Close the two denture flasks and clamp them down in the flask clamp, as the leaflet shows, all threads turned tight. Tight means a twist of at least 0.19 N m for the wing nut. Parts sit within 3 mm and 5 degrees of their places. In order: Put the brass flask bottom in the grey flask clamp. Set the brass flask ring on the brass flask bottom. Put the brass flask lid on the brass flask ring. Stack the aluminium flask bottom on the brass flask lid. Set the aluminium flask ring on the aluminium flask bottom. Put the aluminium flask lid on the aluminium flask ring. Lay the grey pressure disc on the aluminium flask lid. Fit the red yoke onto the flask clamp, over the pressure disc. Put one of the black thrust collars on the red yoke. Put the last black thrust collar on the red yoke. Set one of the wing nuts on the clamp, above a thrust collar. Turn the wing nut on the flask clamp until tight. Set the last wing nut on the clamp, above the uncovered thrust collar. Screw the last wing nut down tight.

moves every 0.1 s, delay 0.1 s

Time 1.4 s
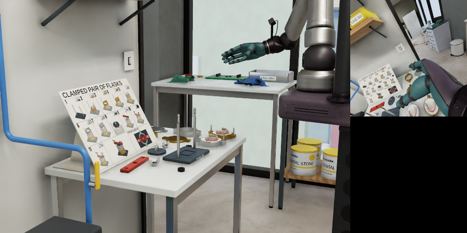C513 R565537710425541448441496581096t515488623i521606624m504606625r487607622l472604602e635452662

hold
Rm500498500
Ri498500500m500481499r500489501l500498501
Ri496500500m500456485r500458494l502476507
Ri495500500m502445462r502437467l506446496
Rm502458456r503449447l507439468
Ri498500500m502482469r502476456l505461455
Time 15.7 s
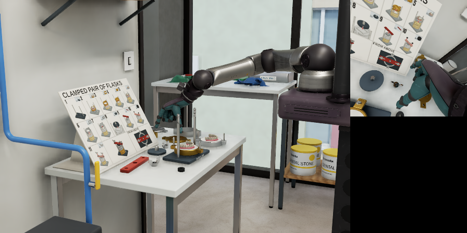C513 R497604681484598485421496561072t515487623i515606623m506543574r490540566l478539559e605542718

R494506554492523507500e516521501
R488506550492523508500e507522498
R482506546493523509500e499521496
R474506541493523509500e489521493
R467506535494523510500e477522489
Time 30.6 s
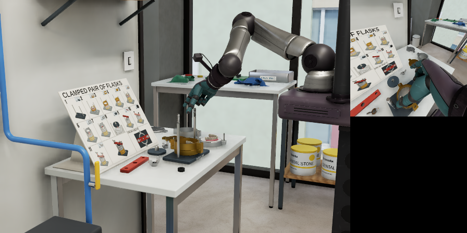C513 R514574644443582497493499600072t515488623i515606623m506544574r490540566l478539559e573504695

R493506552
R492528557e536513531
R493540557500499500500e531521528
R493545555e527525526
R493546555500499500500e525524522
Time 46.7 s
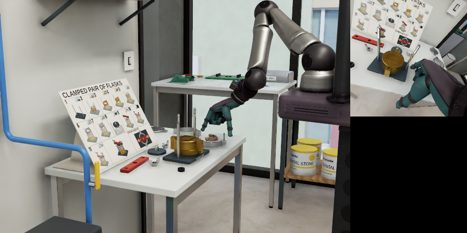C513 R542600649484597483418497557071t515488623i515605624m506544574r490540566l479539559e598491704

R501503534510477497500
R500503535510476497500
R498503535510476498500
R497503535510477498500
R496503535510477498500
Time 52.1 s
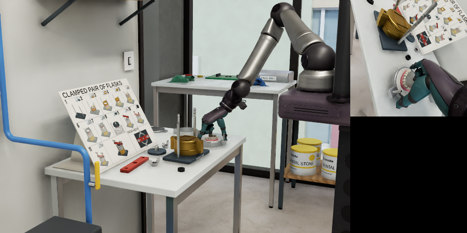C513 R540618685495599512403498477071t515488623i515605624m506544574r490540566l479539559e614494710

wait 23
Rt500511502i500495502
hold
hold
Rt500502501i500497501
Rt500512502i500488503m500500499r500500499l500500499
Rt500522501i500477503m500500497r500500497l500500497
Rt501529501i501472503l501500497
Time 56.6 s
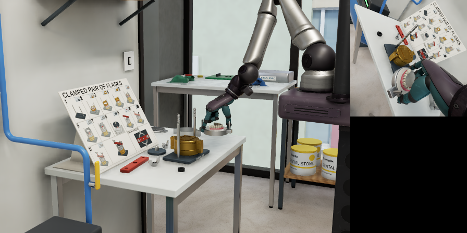C513 R542599654497599512401498485059t516497625i515598626m506545563r490542556l478541551e602473691

R481491453500504500500e463492462
R469492463500503500500e467496465
R457493475500503500500
R447495492500503500500
R446498507500503500500
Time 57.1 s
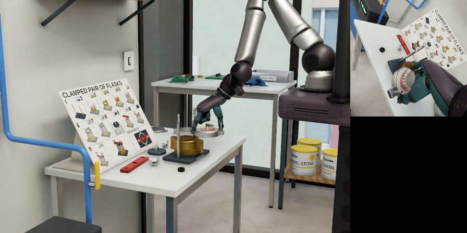C513 R530596637498599513400499490059t516497625i515598626m506545563r490542556l478542551e586470676

R453500516
R466500517
R481499511500501501500
hold
hold
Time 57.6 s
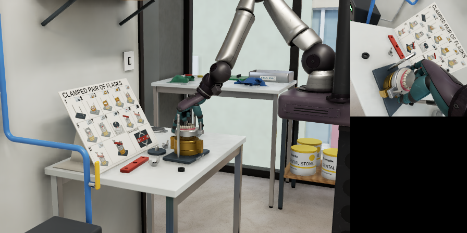C513 R514597642498599513400499493059t516497625i515598626m506545563r490542556l478542551e580471672

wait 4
R502499501
hold
hold
hold
R502501501
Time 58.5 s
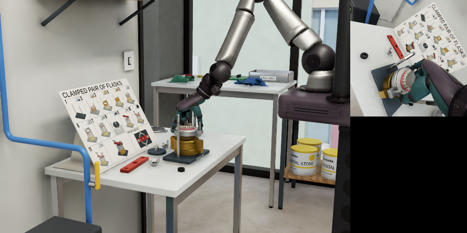C513 R514597642498599513400499493059t516497625i515598626m506545563r490542556l478542551e580472672

R501504501500500501500
R501506501e496511511
R501507500e495512511
R501507501e495511509
R501507500e495509506
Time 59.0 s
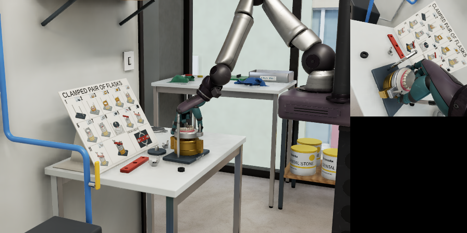C513 R514599643497599513400498493059t516497625i515598626m506545563r490542556l478542551e579474675

R501505500e496506504
Re498504502
R502501500
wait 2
Rt502521501i500481502
R502500500t501507501i500494501
Rt500499500i500501500
R502499501t500497500i500503499
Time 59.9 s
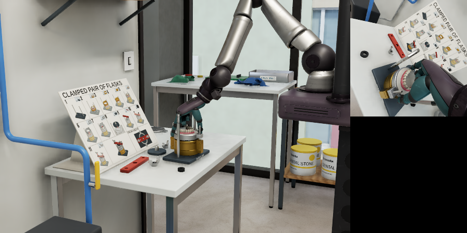C513 R514600643497599513400498493059t515497624i515598626m506545563r490542556l478542551e578476676

R502498501t500495500i500503499
R502495501t500492498i500503499m500499505r500500503l500498504
R502486500499501500500t500493498i500505498m500498507r500499504l500499503
R499476501498503500500t500496499i500506498m500498508r500498507l501498506
R489468507496509500500t500499500i500504499m500500506r500500504l501499503
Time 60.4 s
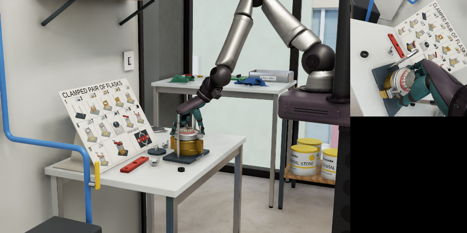C513 R514599643497599513400498494069t515488623i515602625m506543567r490542558l478540553e579475675

R478467514493514500500m500501504r500500504l500500502
R470474519492518501500m500501503r500500502l500500502
R468484523491519501500r500500502
R472495528491520502500r500500502
R477501535490521503500l501500502e495511515
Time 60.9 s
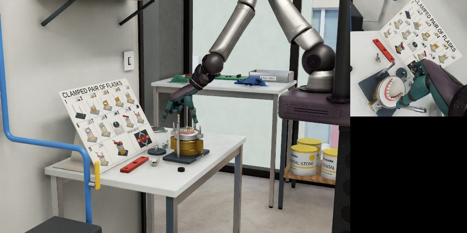C513 R506589647498600504401498512072t515487623i515606624m506543574r490541564l478539558e583467667

R487506541490522504500r500499501e499515527
R496509546490522504500e504516534
R504511550490523505500e509518538
R510513552491523505500e514519541
R514515553491523505500
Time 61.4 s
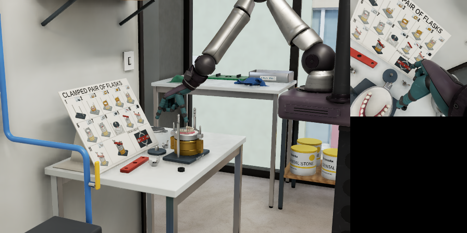C513 R500591663493599492409497541072t515487623i515606624m506543574r490540566l479539560e584472676

R516515553491523505500
R516515553490523506500
R516515554491523506500
R517516554492523507500e526528540
R517516553493523508500
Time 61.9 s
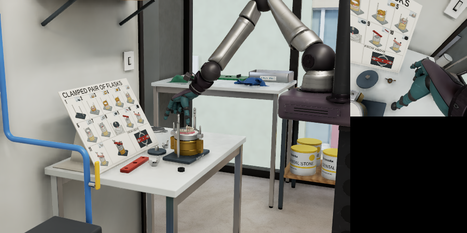C513 R506597684481597483427498569072t515487623i515606624m506543574r490540566l479539560e592480692

R517516552494523509500
R517516552495523510500
R517516552495523510500
R517516551495524510500e528536530
R516516551495524510500
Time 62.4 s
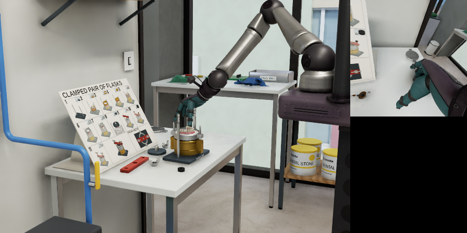C513 R512604706464592484453497588072t515487623i515606624m506543574r490540566l479539560e603493707

R516516550496523510500
R514514544496520509500
R512511535497516507500
R508506521
R504503510
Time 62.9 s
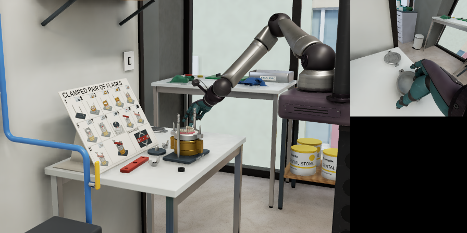C513 R518610725448585491482499598072t515487623i515606624m506543574r490540566l479539560e613505715

hold
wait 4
R500499499
hold
hold
R499506498
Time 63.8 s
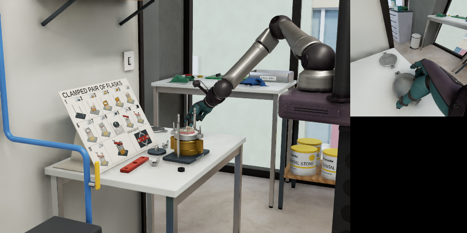C513 R519610728447584493486499599072t515487623i515606624m506543574r490540566l479539560e614507716

R499512498501501500500
R499518498
R500518498
R501515499e501518505
R501511499e502514504
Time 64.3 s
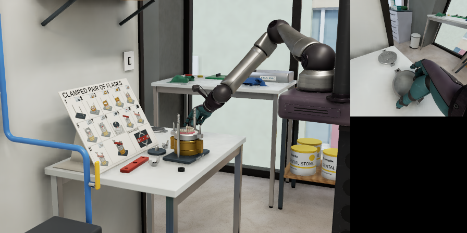C513 R518616728447585494487499599072t515487623i515606624m506543574r490540566l479539560e612511717

Re501508502
hold
hold
hold
Rt500505502i500490502
Rt500511502
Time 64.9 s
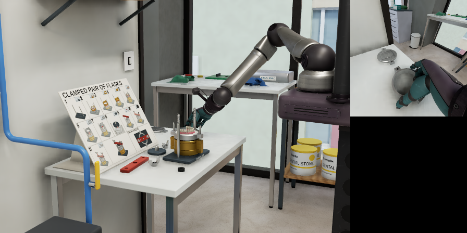C513 R518618728447585494487499599072t515487623i515606624m506543574r490540566l479539560e612514718

Rt500506501i500493501
Rt500506502i500490501m500500499r500500499l500500499
Rt500515503i500481502m500500497r500500497l500500497
Rt500526503i501473501
Ri501476501m500500497r500500497
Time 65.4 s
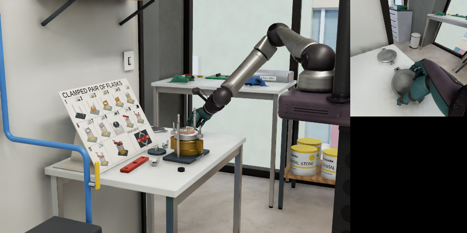C513 R518618728447585494487499599060t515494625i515595626m506544573r490540565l479539558e612514718

Rt501528502i502474500m500500497r500500497l501501498
R500499500t500528502i502473500m500500497l501501498
R500493500t500527502m500500497r500500497l501501498
R500486499m500500497r500501497l500500498
R500480498
R500477496i501472500m500500497r500501497l500500498
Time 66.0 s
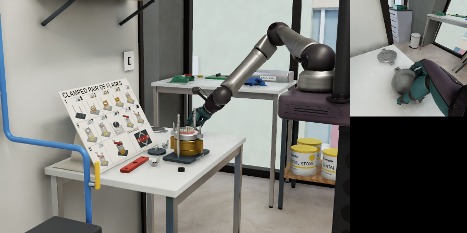C513 R518617728447585494487499599059t515495625i515595626m506544567r490540560l479540554e612513717

R499476489
R496474480
R492473465500501500500m500501498r500501499l500501499e489481491
R488471453
R486472443500501500500
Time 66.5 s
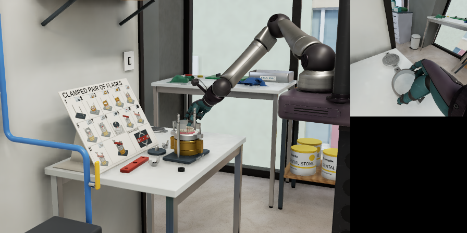C513 R517607722447585494487499599059t514495625i515595626m506544564r490541557l478541552e611504714

R485473439500501500500r499501499l500501499
R485474437500501500500e469486483
R484474437e468489482
R485474437500502500500
R485475437
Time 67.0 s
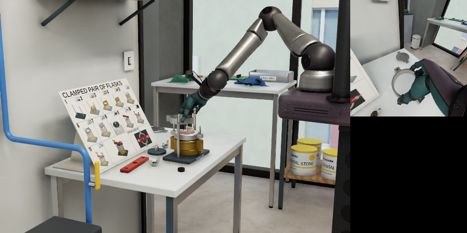C513 R510596699447584495489499599059t514495625i515595626m506545563r489543556l478542551e600498708

R485474437
R485475437500501500500e464493475
R485475437e465495474
R487475437500502500500e465497472
R493476436
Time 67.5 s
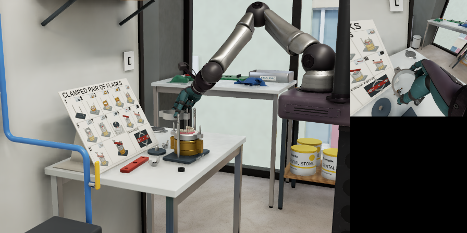C513 R503587674447585496491498600059t514495625i515595626m506545563r489543556l478542551e585494699

R501478437
R513484446499501501500
R523491457
R532497468500501500500
R536502475500501500500e490501491
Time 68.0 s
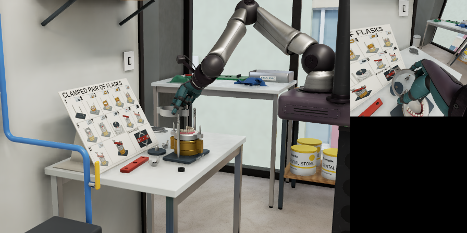C513 R503579650446584497493499600059t514495625i515595626m506545563r489543556l478542551e574492688

R531509482e490506494
R523513489
R513512495
hold
hold
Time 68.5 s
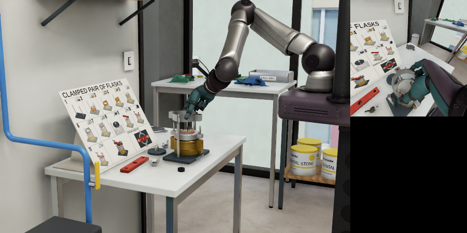C513 R513582642446584498494499600059t514495625i515595626m506545563r489543556l478542551e570493685

hold
hold
hold
Rt502526503
R502499501
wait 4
R503503502
R504506503
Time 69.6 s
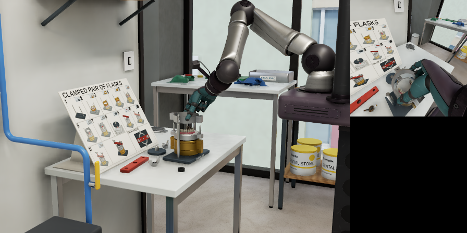C513 R514583642446584498494499600060t515494625i515595626m506545563r489543556l478542551e570493685

R504508504
R502508502
R501507501
R501508500t501528502
R502511501
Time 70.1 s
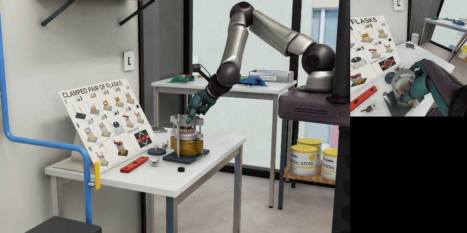C513 R515586643446584497493499600060t515494625i515595626m506545563r489543556l478542551e569495685

R502514501
R501516500
R501515500
R501513500
R502509500
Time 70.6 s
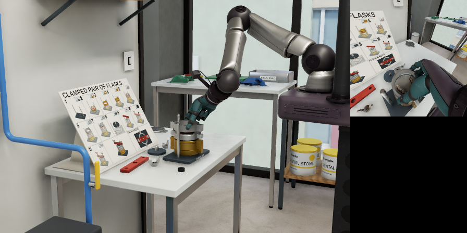C513 R515592643446584498494499600059t515495625i515595626m506545563r489543556l478542551e566499684

R502505501
hold
Rt500526502
R501501500
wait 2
Rt499513502i500486501
R501500500t500499500i500499500
R501499500t500498500i500502500
Rt500497499i500504500
R501498500t500497499i500508499m500499503r500499502l500499501
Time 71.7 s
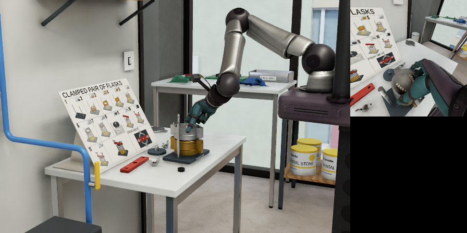C513 R515594643446584498494499600063t516492624i515597625m506545563r489543556l478542551e565500684

R502495500t499496499i500508498m500500506r500498506l501498505
R502486500i500505499m500500506l500499503e506493504
R502474500m500500506r501498504l501498505
R501458501m500500505r500500504l500500503
R500447505m500499504r500500504l500500502
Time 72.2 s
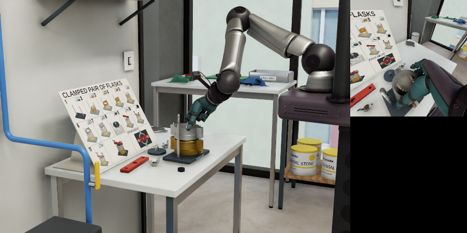C513 R515591643446584498494499600071t515488623i515605624m506544569r490540561l478540555e567498685

R495448518499500501500m500500503l500500502e539466513
R490459535r500500502e544474521
R485481550m500500501e540489527
R482501559500500501500l501500501e532501528
R481516562500500502500e525511527
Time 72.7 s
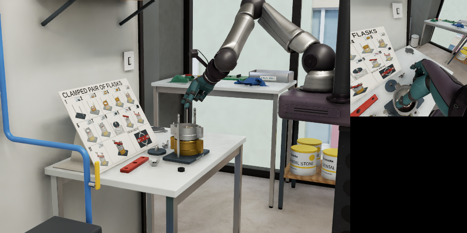C513 R512574652446584497494500600071t515488623i515604624m506544574r490540566l478540558e581486690

R481524563e520516526
R481526563l500499501e517519524
R481526563500501501500e515520522
R481526563e512522520
R481527563501501502500e511524520
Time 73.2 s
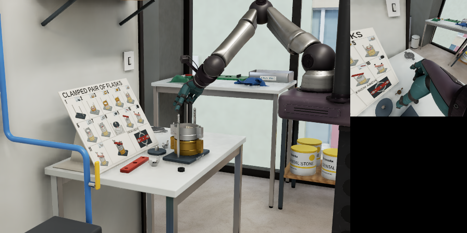C513 R504582677445583497494500600071t515488623i515604624m506544574r490540566l478539560e590492701

R482527563
R481527563
R481526563500500501500
R481526563
R481526562500500501500e502528512
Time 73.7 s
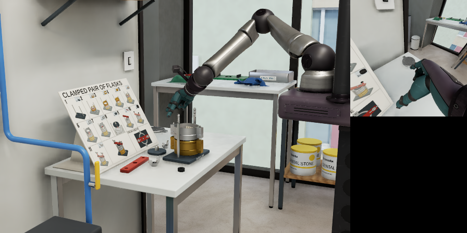C513 R496593703443582498495499600071t515488623i515604624m506544574r490540566l478539560e594501707

R481526562500501502500e499531511
R480526562e496533509
R481526562e492533506
R481526560e491533504
R482524557
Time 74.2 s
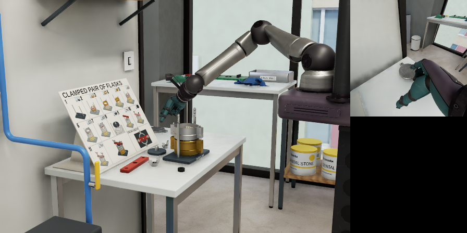C513 R489604729442582498495499600071t515488623i515604624m506544574r490540566l478539560e594513711

R485520547500500502500
R488514535
R493508520
hold
hold
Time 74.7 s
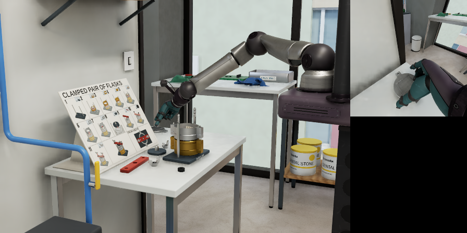C513 R483612747441581497495499600071t515488623i515604624m506544574r490540566l478539560e590523712

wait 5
R500499499
hold
hold
R500508498
R499516498501501499500
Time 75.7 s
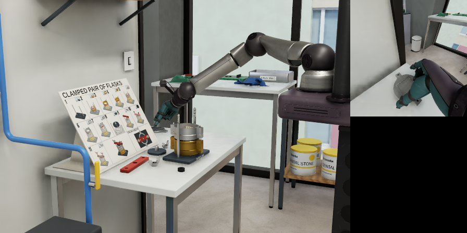C513 R483613748441581498495499600071t515488623i515604624m506544574r490540566l478539560e590524712

R499522498
R500522498
R501517499
R501513499
hold
